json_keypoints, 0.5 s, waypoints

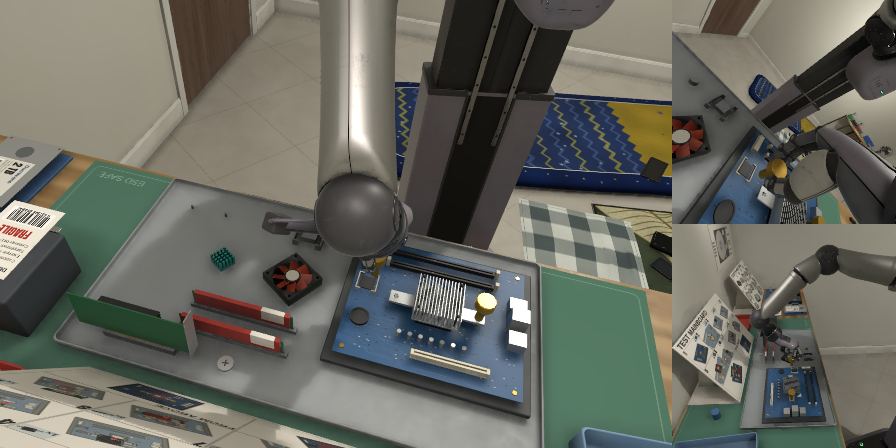R 443 -273 897, -3 6 -100, -91 42 6, 18, tips 12 24 104, 20 54 105, 5 55 105, -8 36 47. Base. Camera 832 -347 1361, -69 4 -73, 0 100 6
{"arm": {"points": [447.0, -281.0, 1016.6, 460.2, -281.2, 895.8, 425.5, -265.3, 898.0], "thumb": [11.9, 23.6, 104.1], "index": [20.4, 53.9, 105.2], "middle": [4.8, 55.0, 104.6], "ring": [-8.2, 35.9, 47.0]}, "base": [0.0, 0.0, 0.000]}

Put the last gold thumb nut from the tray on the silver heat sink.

{"arm": {"points": [464.3, -251.4, 1005.7, 470.9, -246.4, 885.4, 448.6, -240.3, 886.6], "thumb": [13.0, 33.6, 101.1], "index": [19.5, 48.7, 103.9], "middle": [4.9, 50.0, 102.5], "ring": [-8.2, 35.9, 46.9]}, "base": [0.0, 0.1, 0.000]}
